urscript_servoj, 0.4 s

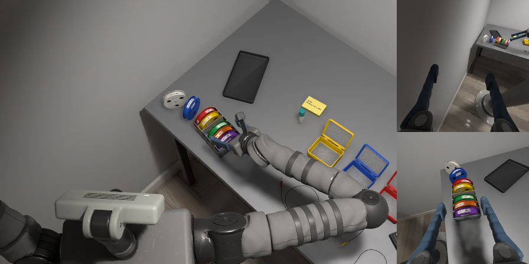R joints 46 85 -65 136 -141 40 23, 478 -262 137, 64 42 -64, 55 -84 0, 92. L joints 155 24 72 125 3 136 132, 165 507 361, 76 -39 -52, -51 -86 -10, 124. Camera -296 -277 1594, 47 7 -88, -6 -99 -11
servoj([0.8073, 1.4841, -1.1294, 2.3735, -2.4670, 0.6894, 0.4080]) # right
rq_move(66) # right
servoj([2.7093, 0.4181, 1.2596, 2.1795, 0.0573, 2.3660, 2.3105]) # left
rq_move(0) # left

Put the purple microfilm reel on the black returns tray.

servoj([0.7173, 1.4539, -1.1695, 2.3119, -2.5814, 0.5889, 0.4753]) # right
